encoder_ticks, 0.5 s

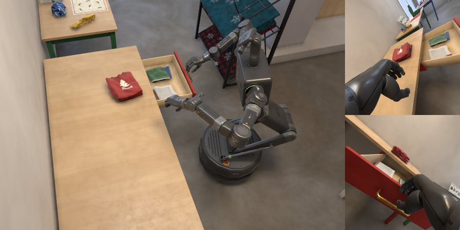R joints 118 109 -146 134 -22 -16 85, 378 -322 749, 45 14 -88, 84 28 47, 24, tips 15 28 124, 21 67 125, 4 67 126, -13 69 122, -27 70 110. L joints 119 64 -102 112 93 -40 7, 534 188 933, 18 -17 -97, -71 66 -25, 40, tips 15 -20 124, 21 -74 125, 4 -74 125, -13 -75 122, -28 -77 109. Torso joints 173. Base. Camera 661 1394 2383, -6 -62 -78, -100 3 6
3386,3290,388,3576,1801,1870,3011,24,15,28,124,21,67,125,4,67,126,-13,69,122,-27,70,110,3396,2777,882,3323,3111,1595,2127,40,15,-20,124,21,-74,125,4,-74,125,-13,-75,122,-28,-77,109,173,0,0,2048

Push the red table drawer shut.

3345,3260,390,3568,1621,1848,3197,28,15,25,124,21,68,125,4,67,125,-13,69,122,-27,71,110,3397,2777,882,3324,3111,1595,2127,40,15,-19,124,21,-74,125,4,-75,125,-13,-75,122,-28,-77,109,173,0,0,2048
